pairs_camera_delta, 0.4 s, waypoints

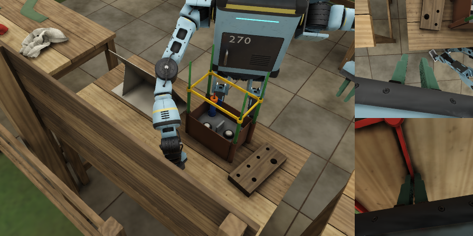R 1 260 1330, 13 73 68, 65 -58 50, 5. L 630 -83 1129, -24 75 62, -57 -62 54, 24. Base. Camera 1195, 0 -65 -76

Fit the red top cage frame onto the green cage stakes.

R: position x=-1 y=-103 z=-123 rotation rx=+0.0 ry=+0.0 rz=+0.1 grip=-5 | L: position x=+0 y=+0 z=+0 | base forward=+0 left=+0 turn_left=+0.0
